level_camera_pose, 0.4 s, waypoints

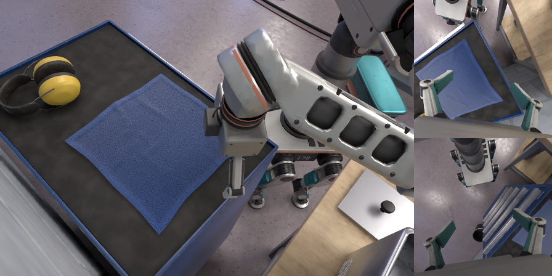R 219 413 776, 0 100 0, 5 0 -100, 144. L 84 500 292, 1 99 15, 11 15 -98, 144. Camera 1596, 8 83 55, 100 -10 0
R555603444500600500505500400144 L521625323501599515511515402144

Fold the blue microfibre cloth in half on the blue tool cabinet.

L515615322500600500506500400144
